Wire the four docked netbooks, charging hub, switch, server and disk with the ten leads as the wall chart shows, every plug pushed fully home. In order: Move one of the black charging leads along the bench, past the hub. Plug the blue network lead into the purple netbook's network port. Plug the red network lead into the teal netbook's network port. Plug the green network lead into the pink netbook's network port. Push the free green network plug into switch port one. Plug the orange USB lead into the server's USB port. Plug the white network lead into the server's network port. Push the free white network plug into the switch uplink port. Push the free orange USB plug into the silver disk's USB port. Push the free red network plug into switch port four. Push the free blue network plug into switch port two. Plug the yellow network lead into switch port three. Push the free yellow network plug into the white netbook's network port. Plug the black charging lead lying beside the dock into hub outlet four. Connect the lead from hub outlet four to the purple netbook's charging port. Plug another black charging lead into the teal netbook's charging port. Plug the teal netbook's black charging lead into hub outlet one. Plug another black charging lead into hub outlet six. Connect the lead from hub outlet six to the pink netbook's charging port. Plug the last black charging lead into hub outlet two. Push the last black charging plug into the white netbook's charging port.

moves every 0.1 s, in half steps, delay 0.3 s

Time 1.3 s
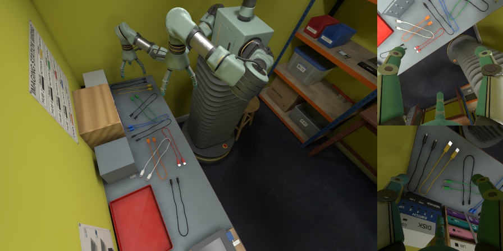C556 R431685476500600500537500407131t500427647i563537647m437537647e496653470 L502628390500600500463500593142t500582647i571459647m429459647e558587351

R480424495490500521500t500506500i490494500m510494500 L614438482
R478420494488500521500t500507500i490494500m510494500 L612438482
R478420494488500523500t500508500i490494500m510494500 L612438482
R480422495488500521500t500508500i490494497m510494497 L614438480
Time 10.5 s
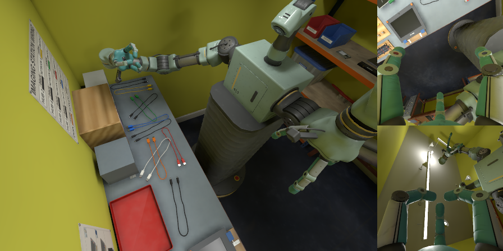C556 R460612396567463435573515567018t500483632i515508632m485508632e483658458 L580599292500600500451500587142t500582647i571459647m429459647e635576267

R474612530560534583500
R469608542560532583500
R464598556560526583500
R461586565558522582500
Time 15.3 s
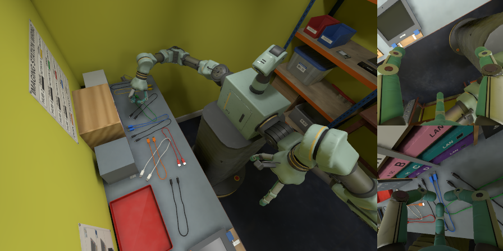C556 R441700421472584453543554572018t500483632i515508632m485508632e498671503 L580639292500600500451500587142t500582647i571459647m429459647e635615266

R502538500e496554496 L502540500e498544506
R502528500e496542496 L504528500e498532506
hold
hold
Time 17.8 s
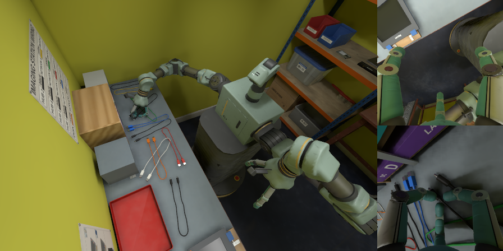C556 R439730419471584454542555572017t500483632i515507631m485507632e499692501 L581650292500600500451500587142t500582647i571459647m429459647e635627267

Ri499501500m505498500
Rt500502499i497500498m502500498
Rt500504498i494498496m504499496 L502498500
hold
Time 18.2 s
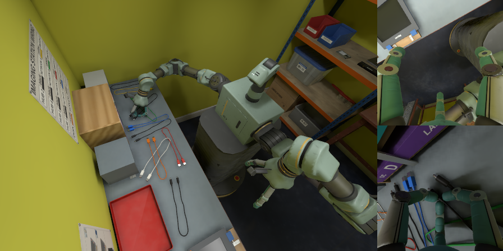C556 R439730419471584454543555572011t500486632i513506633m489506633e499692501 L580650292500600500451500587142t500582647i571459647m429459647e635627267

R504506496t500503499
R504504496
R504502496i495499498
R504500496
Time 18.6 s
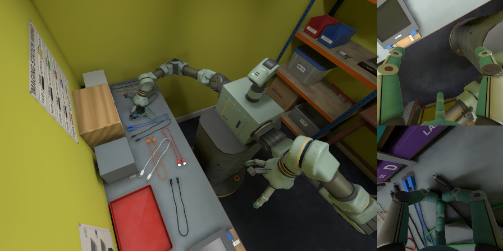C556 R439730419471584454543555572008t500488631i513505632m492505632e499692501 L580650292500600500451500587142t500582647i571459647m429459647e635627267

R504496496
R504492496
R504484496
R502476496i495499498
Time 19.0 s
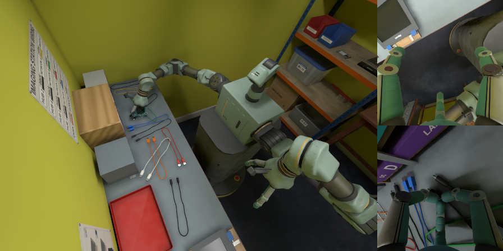C556 R439730419471584454543555572007t500489631i512505631m492505631e499692501 L580650292500600500451500587142t500582647i571459647m429459647e635627267

R502466498t500501500m503498498
R502460500
R502458502t500500501i498500500m502499500
R502462502
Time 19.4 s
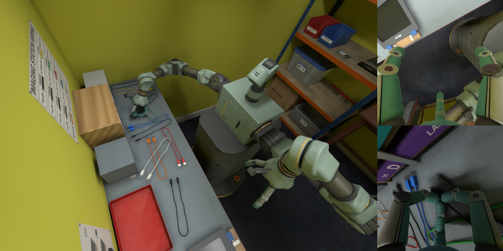C556 R439729419472584454543554572005t500489630i511505631m492505631e498692501 L580650292500600500451500587142t500582647i571459647m429459647e635627267

R502472502
R502484500i497500499
hold
hold
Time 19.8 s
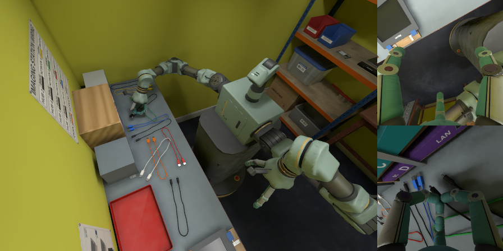C556 R439723419472584453543555572004t500490631i510504632m492504632e497690501 L580650292500600500451500587142t500582647i571459647m429459647e635627267

Rt500501500
hold
R507486490i496499498m504499498
R516466473498500502500t500501499m505498497
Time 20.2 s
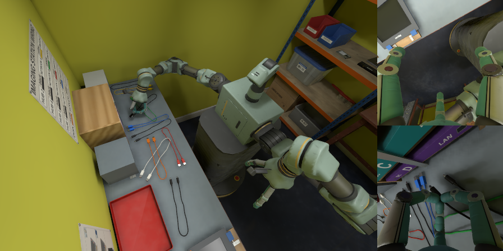C556 R439721419472584453543555572004t500490631i510504632m492504632e497689501 L580650292500600500451500587142t500582647i571459647m429459647e635627267

R528442452496498502500
R539422437492496503500t500502499i495498497
R543406427490496505500
R545398425487496507500t500502499i494498496m506497496
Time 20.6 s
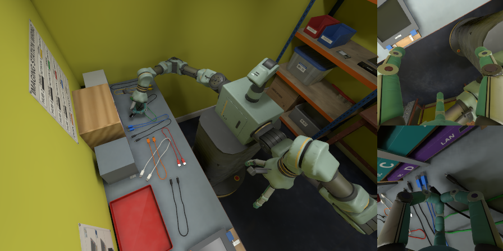C556 R440720417472584453543555572003t500491631i510504632m492504632e496689500 L580650292500600500451500587142t500582647i571459647m429459647e635627267

R543392427487494507500t500502499i493498496
R541386435485494507500
R538382443485494507500
R534376452483494509500
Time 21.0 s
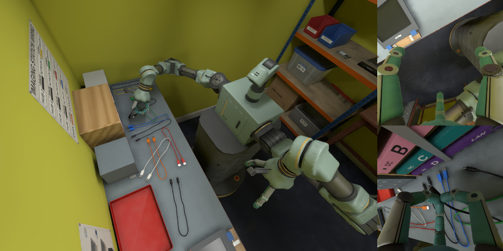C556 R446706406470580448540559570002t500492630i509504632m492503632e491687494 L580650292500600500451500587142t500582647i571459647m429459647e635627267

R529372464483494509500
R522368474483494509500
R517364483483492509500
R513362493481492509500e480450467
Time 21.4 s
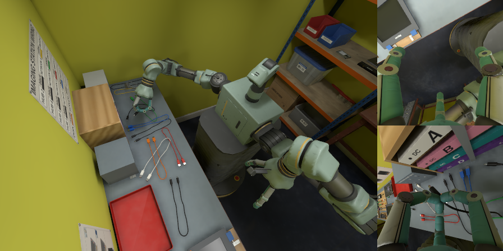C556 R452687396469575441535566566002t500492630i509504632m492503632e485683486 L580650292500600500451500587142t500582647i571459647m429459647e635627267

R512362499481492509500e482450471
R510362503481494509500e486448471
R508362505481494507500
R508362505481494507500
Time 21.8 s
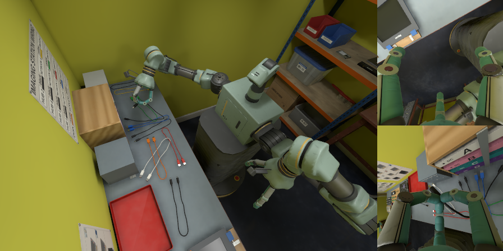C556 R455665392468567433529574561002t500492630i509504632m492503632e481674481 L580650292500600500451500587142t500582647i571459647m429459647e635627267

R508362505483494507500
R508362505483492507500
R508362505483494507500
R508362505483494507500
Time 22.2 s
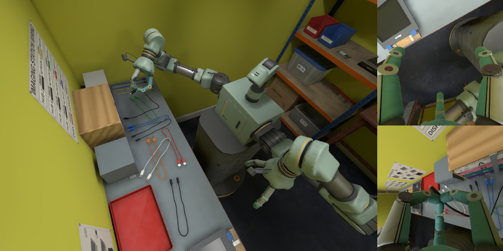C556 R455646392468560427524580554002t500492630i509504632m492503632e479665476 L580650292500600500451500587142t500582647i571459647m429459647e635627267

R508364505485496507500
R508368505486496505500
R508378505488496505500e511424463
R506392504490496505500
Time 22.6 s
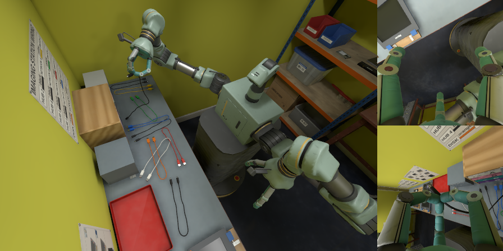C556 R456620392469550420519586547002t500492630i509504632m492503632e479652472 L580650292500600500451500587142t500582647i571459647m429459647e635627267

R506418502
hold
R504478502
R502492502
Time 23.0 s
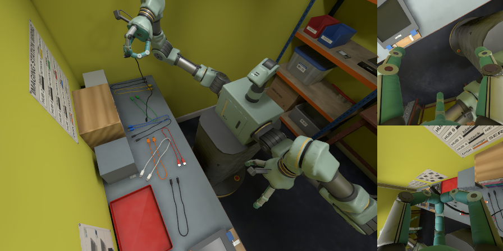C556 R457600393470544415515590541002t500492630i509504632m492503632e481639466 L580650292500600500451500587142t500582647i571459647m429459647e635627267

hold
hold
hold
hold
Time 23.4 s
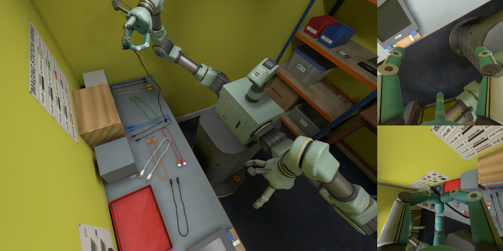C556 R457594393470543415514590540002t500492630i509504632m492503632e482635465 L581650292500600500451500587142t500582647i571459647m429459647e635627267

hold
hold
hold
hold
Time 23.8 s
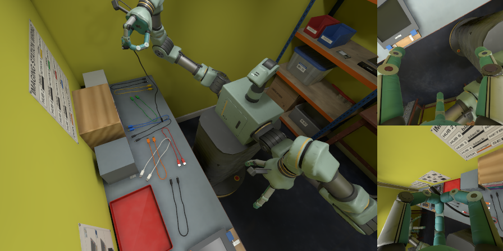C556 R457594393470543415514591540002t500492630i509504632m492503632e482635465 L580650292500600500451500587142t500582647i571459647m429459647e635627267

hold
hold
hold
hold
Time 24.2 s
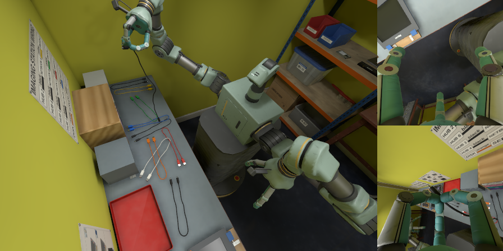C556 R457594393470543415514591540002t500492630i509504632m492503632e482635465 L580650292500600500451500587142t500582647i571459647m429459647e635627267

hold
hold
hold
hold
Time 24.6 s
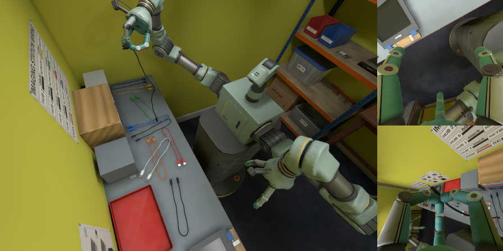C556 R457594393470543415514591540002t500492630i509504632m492503632e482635465 L580650292500600500451500587142t500582647i571459647m429459647e635627267

hold
hold
hold
hold
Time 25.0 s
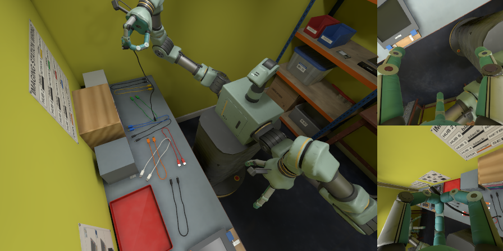C556 R457594393470543415514591540002t500492630i509504632m492503632e482635465 L580650292500600500451500587142t500582647i571459647m429459647e635627267

hold
hold
hold
hold
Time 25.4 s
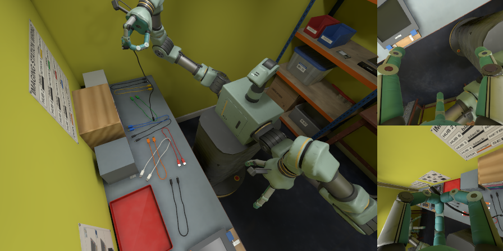C556 R457594393470543415514591540002t500492630i509504632m492503632e482635465 L580650292500600500451500587142t500582647i571459647m429459647e635627267

hold
hold
hold
hold
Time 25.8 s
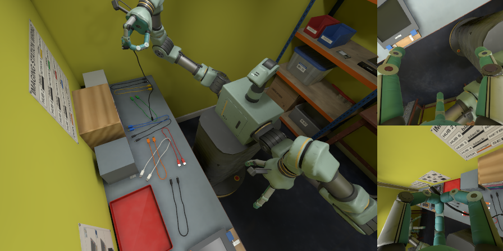C556 R457594393470543415514591540002t500492630i509504632m492503632e482635465 L580650292500600500451500587142t500582647i571459647m429459647e635627267

hold
hold
hold
hold
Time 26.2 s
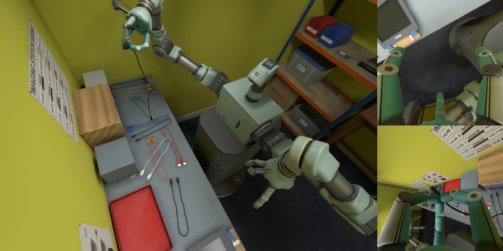C556 R457594393470543415514591540002t500492630i509504632m492503632e482635465 L580650292500600500451500587142t500582647i571459647m429459647e635627267

hold
hold
hold
hold
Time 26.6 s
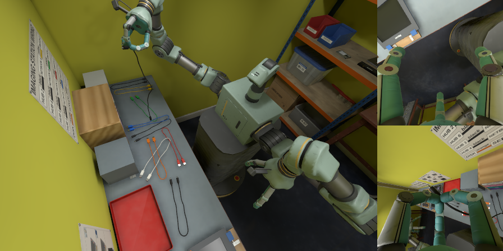C556 R457594393470543415514591540002t500492630i509504632m492503632e482635465 L580650292500600500451500587142t500582647i571459647m429459647e635627267

hold
hold
hold
hold
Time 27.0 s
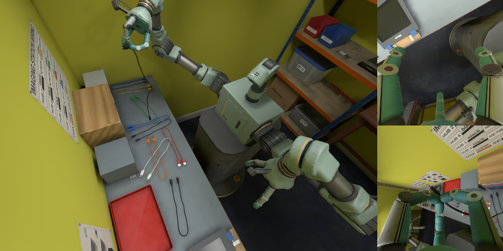C556 R457594393470543415514591540002t500492630i509504632m492503632e482635465 L580650292500600500451500587142t500582647i571459647m429459647e635627267

hold
hold
hold
hold
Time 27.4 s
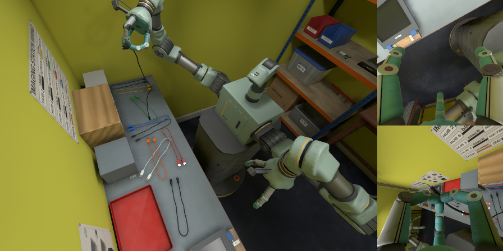C556 R457594393470543415514591540002t500492630i509504632m492503632e482635465 L580650292500600500451500587142t500582647i571459647m429459647e635627267

hold
hold
hold
hold
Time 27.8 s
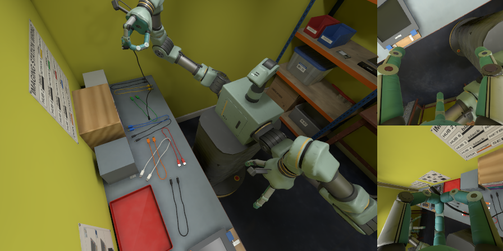C556 R457594393470543415514591540002t500492630i509504632m492503632e482635465 L580650292500600500451500587142t500582647i571459647m429459647e635627267

hold
hold
hold
R513498487498500500500
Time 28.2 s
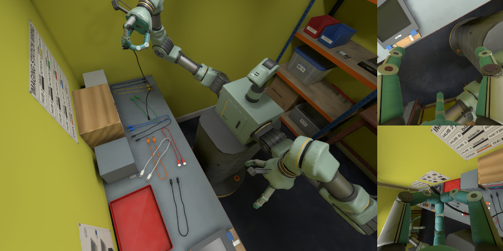C556 R457594393470543415514591540002t500492630i509504632m492503632e482635465 L580650292500600500451500587142t500582647i571459647m429459647e635627267

R524496468
R540496443498498500500
R552496424498496502500
R563496406496494502500
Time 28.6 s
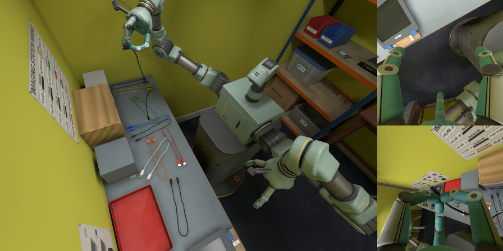C556 R458594392470542415514591540002t500492630i509504632m492503632e482635465 L580650292500600500451500587142t500582647i571459647m429459647e635627267

R570498395494492502500e486500421
R574498389494492502500e488498411
R576498385494492502500e493496407
R576496385494492502500e497496404
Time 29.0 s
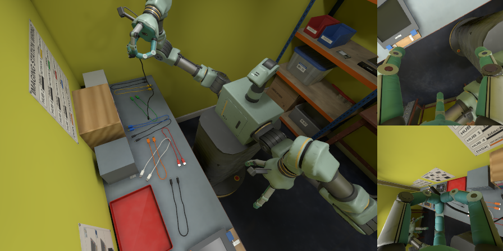C556 R466594379471541413513591539002t500492630i509504632m492503632e481635458 L580650292500600500451500587142t500582647i571459647m429459647e635627267

R576496385492492501500
R578496387492490501500
R576498387492490501500
R576498387492490503500
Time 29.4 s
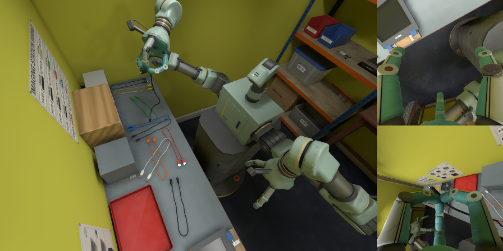C556 R476594362474538411511592537002t500492630i509504632m492503632e479634443 L580650292500600500451500587142t500582647i571459647m429459647e635627267

R576498387492490501500
R576498387492490501500e523500397
R574496387492490501500e530502396
R574496389492490501500e534504396
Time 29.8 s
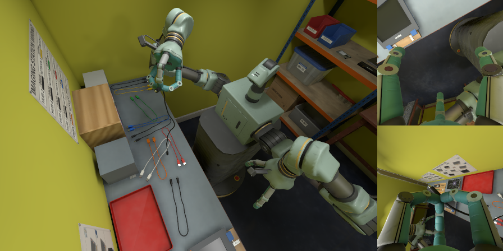C556 R490594340479534408508594533002t500492630i509504632m492503632e481632428 L581650292500600500451500587142t500582647i571459647m429459647e635627267

R574498389492490501500e539504399
R576496389492490501500e545504401
R576498389492492501500e549502405
R576496389492492501500e552494418
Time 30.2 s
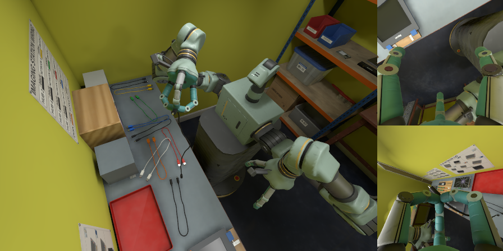C556 R502593321484530406505595529002t500492630i509504632m492503632e485632411 L581650292500600500451500587142t500582647i571459647m429459647e635627267

R576496389492492501500e556490424
R576496389492492501500t500503499m507497495e559484434
R574498391492492501500i492497495m508497495e563480438
R570498397494492502500t500504498i491496494m509496493e564476446
